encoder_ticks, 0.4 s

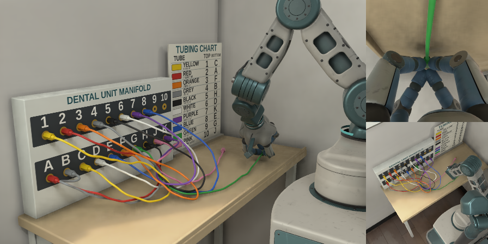R joints 87 -100 31 129 47 17 34, 393 -332 857, 11 -70 -71, 78 -38 50, 4, tips 0 -15 156, 16 0 156, 0 8 152, -9 0 152. Torso joints 559. Camera -70 745 1212, 58 -79 -23, -81 -59 -1
3033,905,2403,3515,2588,2243,2431,4,0,-15,156,16,0,156,0,8,152,-9,0,152,559

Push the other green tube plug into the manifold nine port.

3019,853,2206,3578,2616,2307,2302,0,0,7,142,-17,0,134,0,-15,135,14,0,136,559
